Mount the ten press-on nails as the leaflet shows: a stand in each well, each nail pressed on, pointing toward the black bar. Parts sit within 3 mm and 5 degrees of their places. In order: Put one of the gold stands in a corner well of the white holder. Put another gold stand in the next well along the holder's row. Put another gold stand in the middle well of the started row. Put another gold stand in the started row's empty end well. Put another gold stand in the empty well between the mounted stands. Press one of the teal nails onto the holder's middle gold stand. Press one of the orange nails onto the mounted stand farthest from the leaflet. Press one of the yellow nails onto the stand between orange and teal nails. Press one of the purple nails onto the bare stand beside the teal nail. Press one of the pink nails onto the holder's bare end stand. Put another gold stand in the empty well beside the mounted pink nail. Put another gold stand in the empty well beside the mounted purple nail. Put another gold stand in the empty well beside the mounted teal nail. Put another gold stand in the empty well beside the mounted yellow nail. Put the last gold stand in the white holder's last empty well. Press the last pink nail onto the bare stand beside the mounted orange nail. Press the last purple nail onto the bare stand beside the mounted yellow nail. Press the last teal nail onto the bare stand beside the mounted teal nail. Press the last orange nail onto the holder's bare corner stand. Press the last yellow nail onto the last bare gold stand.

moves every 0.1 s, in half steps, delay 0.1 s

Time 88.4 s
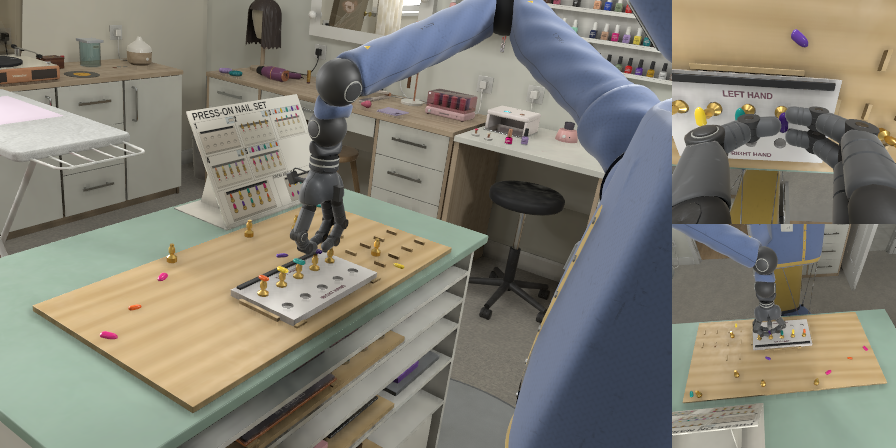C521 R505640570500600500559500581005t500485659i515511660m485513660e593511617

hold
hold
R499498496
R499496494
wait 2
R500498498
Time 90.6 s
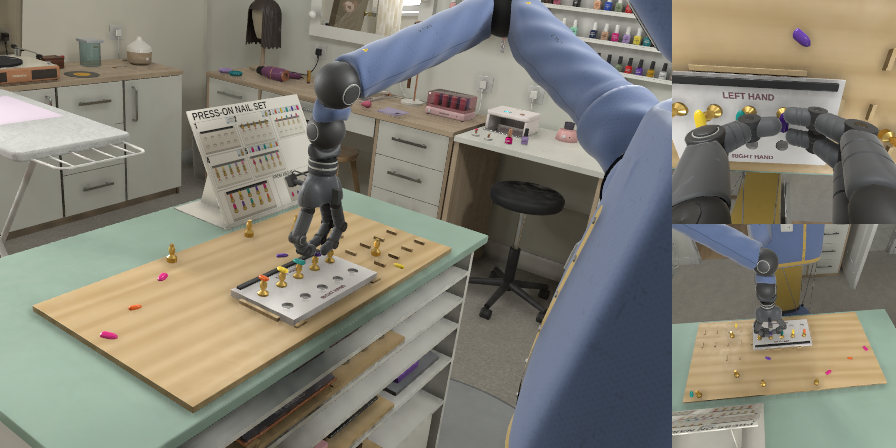C521 R504642570500600500560500580003t500485659i515509659m485513661e592512617

Rt500502499m500497499
Rt500501500m500499500
Rt500499500i500501500m500501500
Rt500497500i500503500m500503500
Rt500496500i500505500m500504500
Rt500495500i500506500m500505500
Rt500497500i500506501
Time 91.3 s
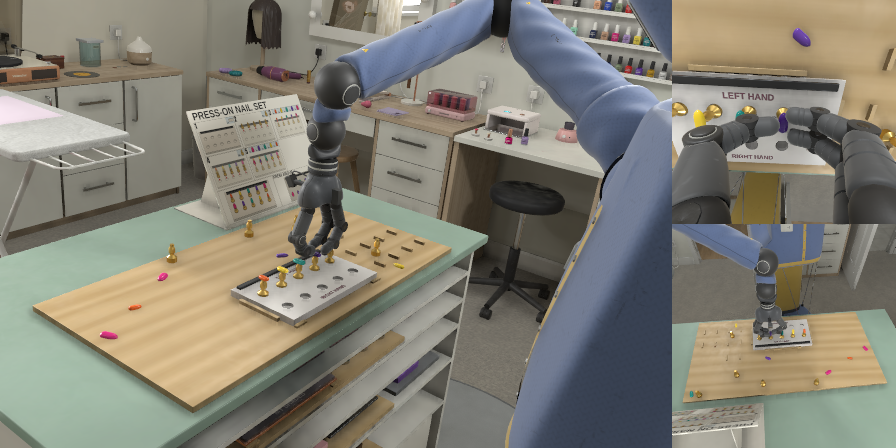C521 R504642570500600500560500580009t500482659i515512658m485516661e592512617

Rt500499500m500502499
Ri500503501m500500499
hold
R500496498t500496500i500505501m500503500
R501488496
R493480493500504500500t500497500m500503500
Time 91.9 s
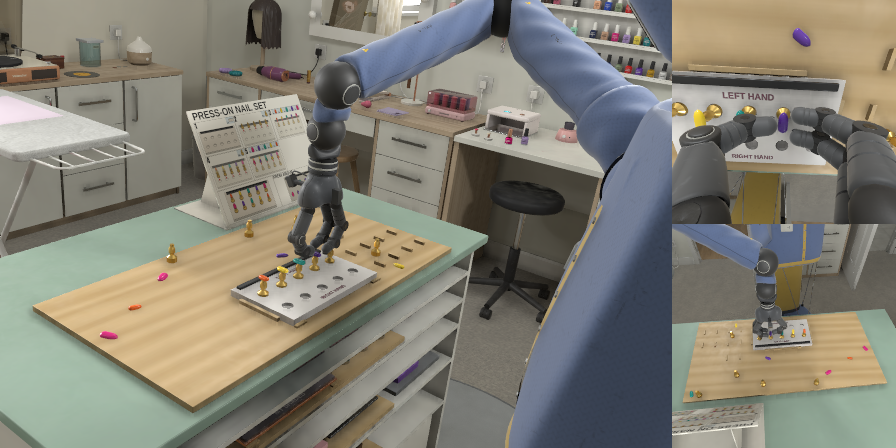C521 R504642570500600500560500580016t500480659i515518660m485518660e592512617

R473470489500512500500
R444470483500524500500
R411480473500538500500
R385494465500550500500e399500453
R374498462500556500500
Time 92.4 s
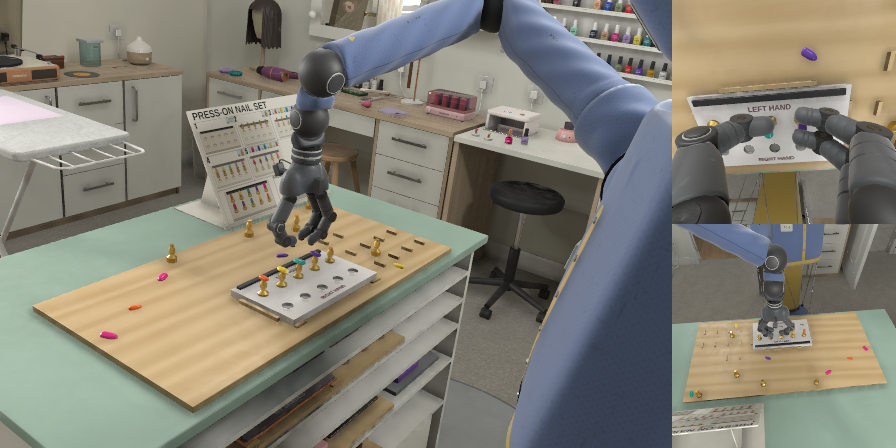C521 R493636567500600500573500568022t500477659i515521660m485521660e583510612

R370498461502558500500
R368498461502558502500
R368498461502558502500
R370498461500558502500e396526426
R376502462502556502500
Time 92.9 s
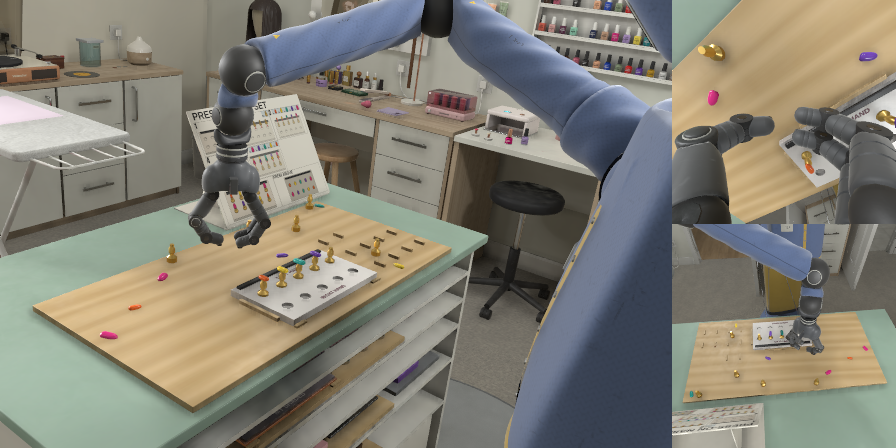C521 R457636558501600500598499521022t500477659i515521660m485521660e552514596

R389512468502550502500
R410528475501540504500
R445548485501524504500
R475556493502512502500
R494544499
